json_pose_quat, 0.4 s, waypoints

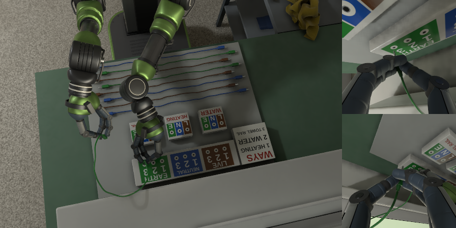R 687 -251 163, 58 20 -79, -56 80 -21, 0, tips 0 -8 145, 12 -2 142, -12 11 147. L 777 -135 81, 67 -26 -69, 57 77 27, 0, tips 0 9 145, 12 3 142, -12 -10 146. Base. Camera 899 -114 992, -27 9 -96, 20 98 4
{"right": {"position": [0.687, -0.251, 0.163], "rotation": [0.324, -0.313, 0.893, -0.003], "gripper": 0.000, "thumb": [0.000, -0.008, 0.145], "index": [0.012, -0.002, 0.142], "middle": [-0.012, 0.011, 0.147]}, "left": {"position": [0.777, -0.135, 0.081], "rotation": [0.393, 0.336, 0.856, 0.002], "gripper": 0.000, "thumb": [0.000, 0.009, 0.145], "index": [0.012, 0.003, 0.142], "middle": [-0.012, -0.010, 0.146]}, "base": [0.000, 0.000, 0.000]}

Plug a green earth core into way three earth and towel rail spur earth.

{"right": {"position": [0.687, -0.250, 0.163], "thumb": [0.000, 0.005, 0.139], "index": [0.012, -0.006, 0.140], "middle": [-0.012, -0.011, 0.135]}, "left": {"position": [0.777, -0.134, 0.082], "thumb": [0.000, -0.002, 0.140], "index": [0.012, 0.006, 0.141], "middle": [-0.012, 0.011, 0.135]}}
